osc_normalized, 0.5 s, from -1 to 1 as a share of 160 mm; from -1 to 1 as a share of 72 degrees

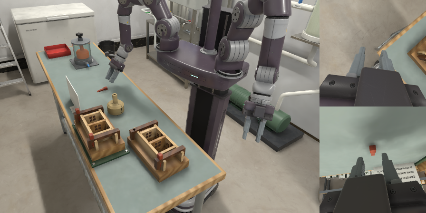R 246 -473 64, 57 -8 -82, 15 99 1, 40. L 294 435 218, 42 20 -89, 43 -91 0, 34. Base. Camera 982 615 782, -60 -55 -58, -69 72 3

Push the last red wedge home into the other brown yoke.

[-0.007, -0.004, -0.007, -0.001, 0.003, -0.005, 0.15, 0.000, 0.000, 0.000, 0.000, 0.000, 0.000, 0.28, 0.000, 0.000, 0.000]
